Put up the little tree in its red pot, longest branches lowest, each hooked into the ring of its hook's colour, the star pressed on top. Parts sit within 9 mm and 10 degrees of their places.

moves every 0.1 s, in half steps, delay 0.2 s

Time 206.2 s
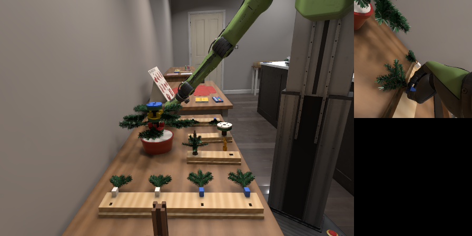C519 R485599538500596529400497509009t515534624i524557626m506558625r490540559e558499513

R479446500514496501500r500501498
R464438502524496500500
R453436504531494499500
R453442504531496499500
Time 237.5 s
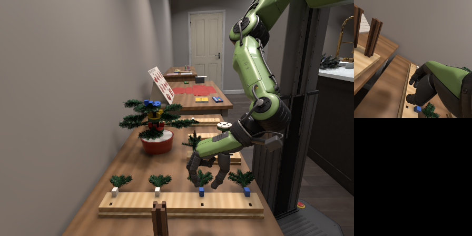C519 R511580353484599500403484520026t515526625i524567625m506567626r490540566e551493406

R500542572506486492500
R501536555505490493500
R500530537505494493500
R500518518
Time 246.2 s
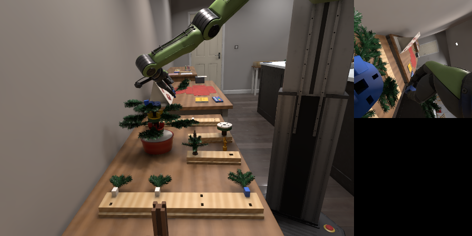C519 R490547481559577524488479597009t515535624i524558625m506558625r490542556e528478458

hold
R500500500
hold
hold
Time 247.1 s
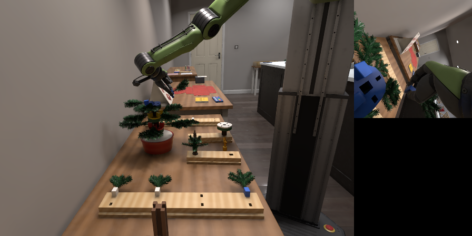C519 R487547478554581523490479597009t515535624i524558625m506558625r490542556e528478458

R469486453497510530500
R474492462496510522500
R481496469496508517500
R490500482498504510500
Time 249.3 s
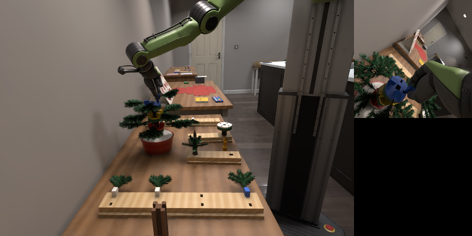C519 R474547462526596511507487599009t515535624i524558625m506558625r490542556e525473450

hold
R500504500
hold
hold
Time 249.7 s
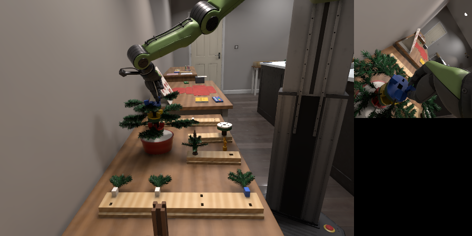C519 R474549462525596510508487599009t515535624i524558625m506558625r490542556e525474449

hold
R500504500500500500500
R501510502498500501500
R503512500
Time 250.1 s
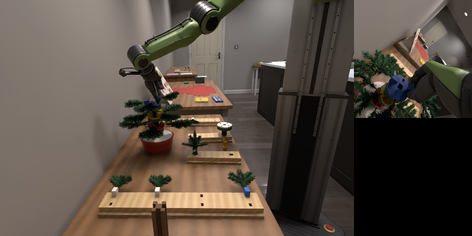C519 R474549462525596510508488599009t515535624i524558625m506558625r490542556e525474449

R503510500
hold
Rt501515495i499493498m499493497r500501500
R500500500t500505498i500498499m500498499r500501500
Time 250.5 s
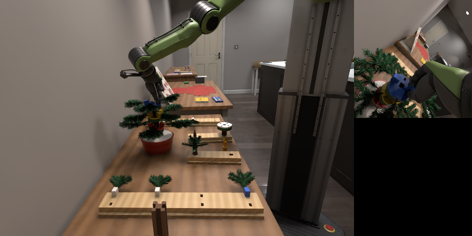C519 R474552463524597509508488599009t515535624i524558625m506558625r490542556e525474449

R500500500500498500500t500499500i500501500m500501500r500499500
Rt500498500i500502500m500502500r500499500
R500500500500500500500t500497500i500503500m500503500
Rt500496500i500504500m500504500
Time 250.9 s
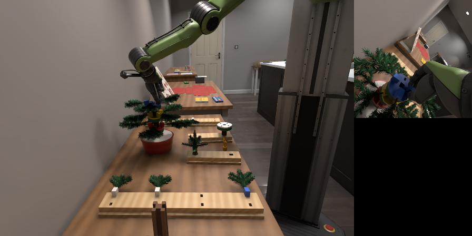C519 R474552463524597510507488599012t515533624i524560625m506560626r490542556e525474449

Rt500495500i500505500m500506500r500499504
Rr500498507
Ri500503500r500499508
Rr500499506
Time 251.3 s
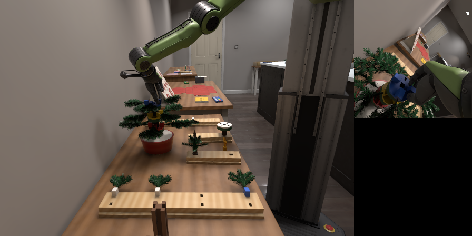C519 R474552463524597509507489599021t515528624i524564625m506565626r490541558e525474449

R500498500r500500504
R500490500502500499500
R502480499503500497500
R502476499505502496500
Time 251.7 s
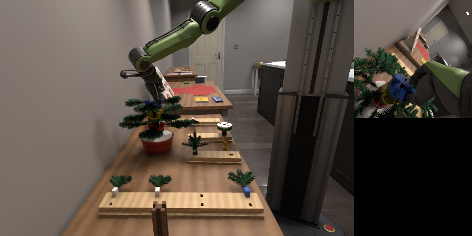C519 R474552463524597510507488599024t515527624i524566625m506567626r490540565e525474449

R500474500505500496500t500499500i500501500m500501500
R500472506505496496500
R500472516506490492500
R504478531507482486500
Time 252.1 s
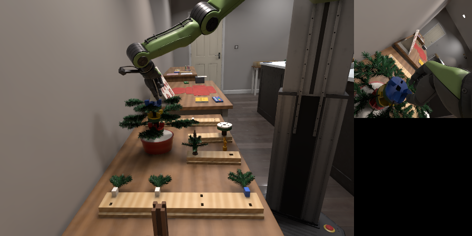C519 R474546463526596512507485599025t515527624i524567625m506567626r490540566e525474450

R506484546505474482500
R505486551506470479500
R507488550506468476500
R506490543506472479500
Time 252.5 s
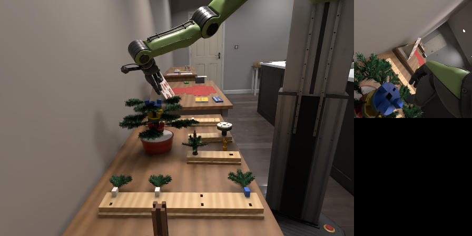C519 R475542470534592521491481598026t515526624i524567625m506567626r490540566e527477458

R505492533504478483500
R503494519502488490500
R502498506502496496500
hold
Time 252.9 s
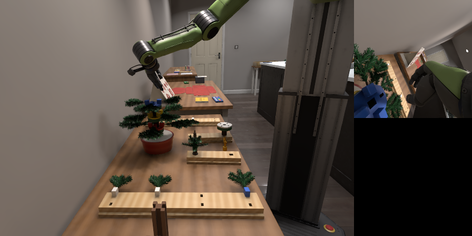C519 R476540479541586531470481593026t515526624i524567625m506568626r490540566e529478467

hold
hold
B500500505
B500500513
B500500523
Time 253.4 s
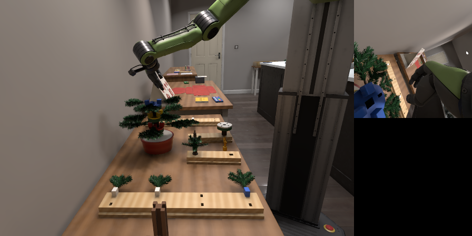C519 R476540479542585531469481593026t515526624i524567625m506568626r490540566e529479468

B500500533
B500500542
R500498497 B500500550
B500500557
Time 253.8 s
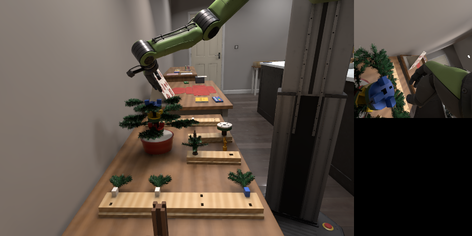C519 R475540467539585534463481591026t515526624i524567625m506568626r490540566e528479461

B500500564
R502500499500498500500 B500500570
R503500497 B500500575
B500500579
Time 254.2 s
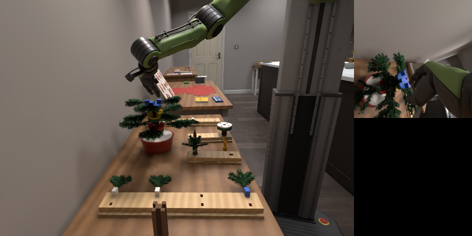C519 R474540439533585540448481583026t515526624i524567625m506568626r490540566e528478443

B500500582
B500500583
B500500585
B500500584
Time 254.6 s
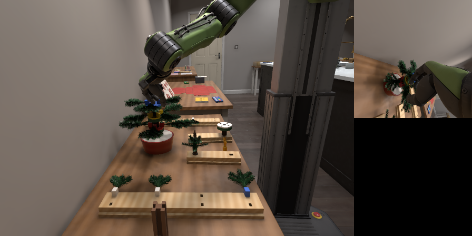C519 R481540401522585547429481568026t515526624i524567625m506568626r490540566e532479419

B500500583
B500500580
B500500577
B500500572
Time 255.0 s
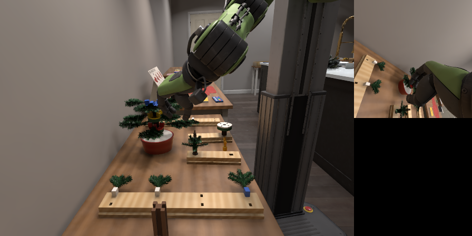C519 R498540364510585551415481549026t515526624i524567625m506568626r490540566e543479394

B500500566
B500500559
B500500551
B500500543
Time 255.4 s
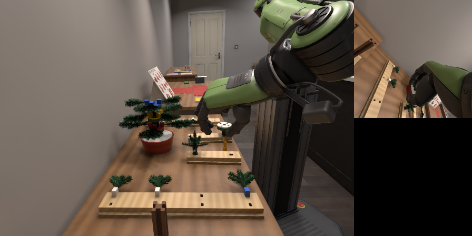C519 R518540338499585552407481531026t515526624i524567625m506568626r490540566e557479375

R497500500 B500500534
B500500526
B500500516
R498500501500502500500
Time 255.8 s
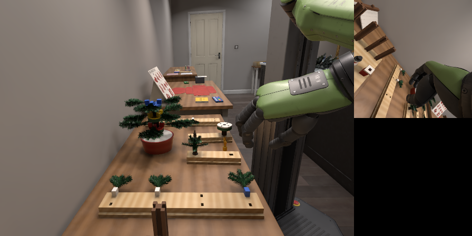C519 R532540324493585552404481519026t515526624i524567625m506568626r490540566e568479365

hold
hold
hold
hold
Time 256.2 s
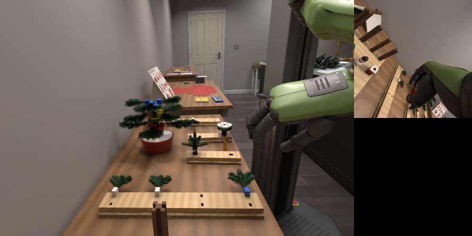C519 R535540322493585552404481518026t515526624i524567625m506568626r490540566e570479363

hold
R500504500
R500518500e500518500
R500534500e500536500
R500548500e500546500
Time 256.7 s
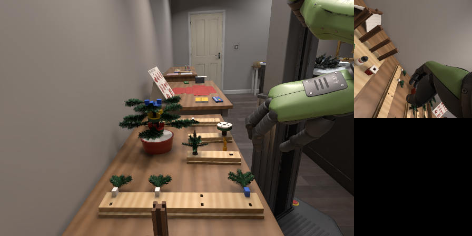C519 R535540322493585552404481518026t515526624i524567625m506568626r490540566e570478363

R500550500e502546499
R502546499e500546500
R502532499e497538500
R500514500e497520500
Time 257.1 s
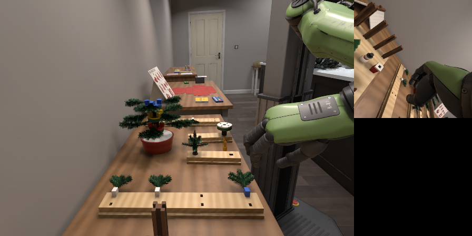C519 R534549323493585552404481518026t515526624i524567625m506568626r490540566e570487363

hold
hold
R501502502
hold
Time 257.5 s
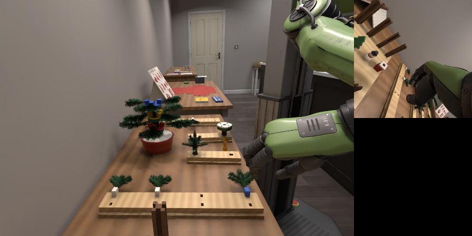C519 R534553322493585552404481518026t515526624i524567625m506568626r490540566e570492363

hold
R491508508495498507500
R483516517491496514500
R481526524485492519500
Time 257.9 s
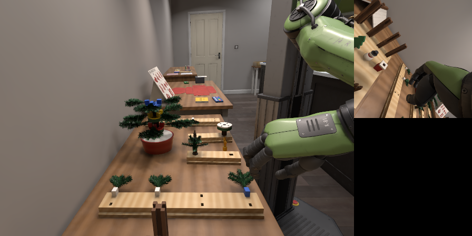C519 R535554322493585552404481518026t515526624i524567625m506568626r490540566e570492363

R483532523477488520500
R492538521472484517500
R500540521470484511500
R511544525470484505500
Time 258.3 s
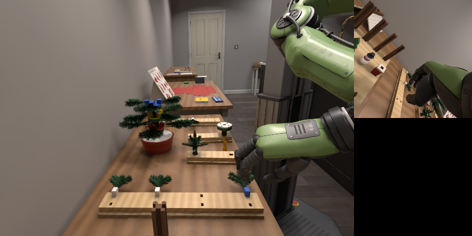C519 R531559326480589541405471516026t515526624i524567625m506568626r490540566e565496372

R519548531470484500500
R527554546473484494500
R530558561481486490500
R530562580485488486500
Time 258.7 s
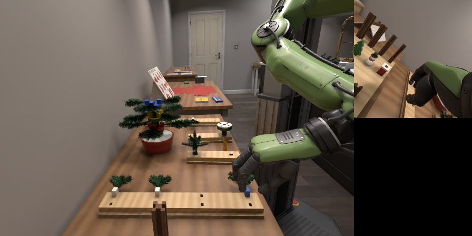C519 R532568330472594518405470511026t515526624i524567625m506568626r490540566e559499386

R530562591490492485500
R528558601494494484500
R525554601498496483500
R521546593501500486500
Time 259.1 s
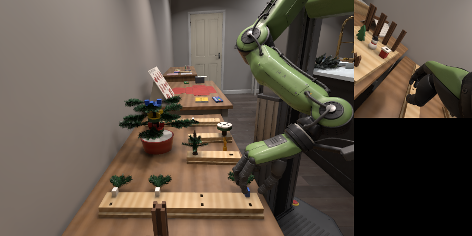C519 R538580346479598505402479506026t515526624i524567625m506568626r490540566e554500403

R519540582502502487500
R516534563501502489500
R510528545501502492500
R507518526
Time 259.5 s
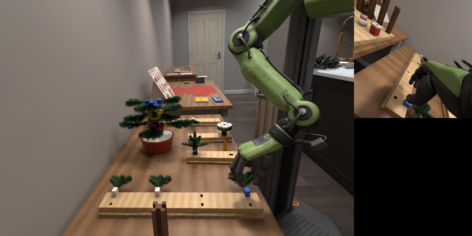C519 R543590365489599504401489505026t515526624i524567625m506568626r490540566e553500417

hold
hold
hold
hold
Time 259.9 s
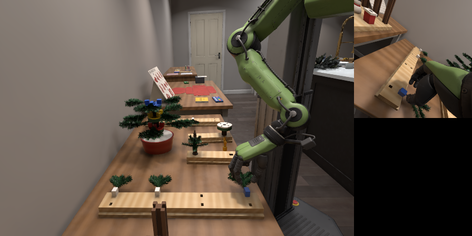C519 R544594371493600504400493506026t515526624i524567625m506568626r490540566e553500421

R500500500500500500500
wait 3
R499516490500500497500
R500532482499500496500
R501536483499502496500
R501532492500502497500t500504500i500496500m500495499
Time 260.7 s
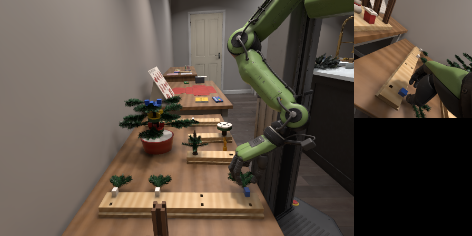C519 R544595371494600504400494506026t515526624i524567625m506568626r490540566e554501420

R500518497t500505500i500495500m500494500
R500506500
R500500503500500500500t500504500i500495500m500495500
Rt500504500i500495500m500494500
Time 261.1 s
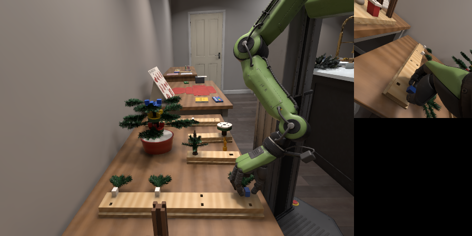C519 R545602368497600504400497507020t515529624i524565625m506564625r490540566e558504418

R500500500i500495500m500494500
Rt500504500i499495500m500499500
Rt500504499i499498499m500497498
Rt501512496i498495498m500494496r500500498
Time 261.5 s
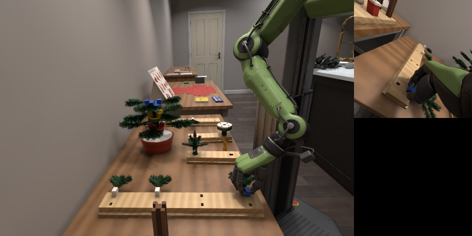C519 R544602369497600504400497507012t515532624i524559626m506559626r490540566e558504418

Rt502518493i498492496m499490495r500500497
R500498500t502519493i498491497
R500490500t502519493i499490497m499490496r500500497
R501480502500498503500r500500497
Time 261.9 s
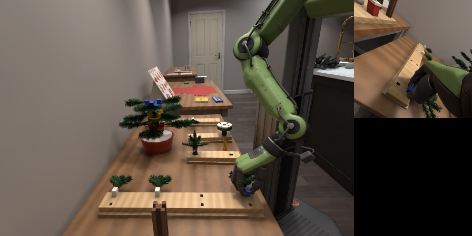C519 R544602368497600504400497507010t515534624i523559625m507558625r490540564e558504418

R501474502498498504500
R502474499r500500497
R503472500498498504500
R506468498r500501497
